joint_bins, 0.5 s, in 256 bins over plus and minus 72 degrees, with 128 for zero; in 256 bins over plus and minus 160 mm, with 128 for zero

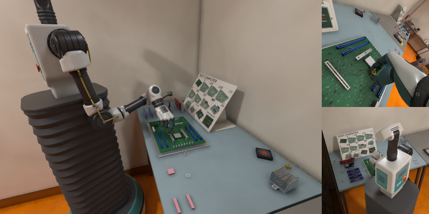R joints 1 4 99 -36 -102 90, 347 -362 59, 0 -3 -100, -12 -99 3, 8, tips 15 33 124, 24 56 126, 6 57 124, -10 43 56, -22 42 51. Torso joints 424. Base. Camera -132 -881 510, 58 70 -41, 75 -66 -6

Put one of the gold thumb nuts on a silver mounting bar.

112 132 145 135 155 93 60 127 113 131 129 143 131 128 137 130 128 127 130 128 127 130 128 128 128 128
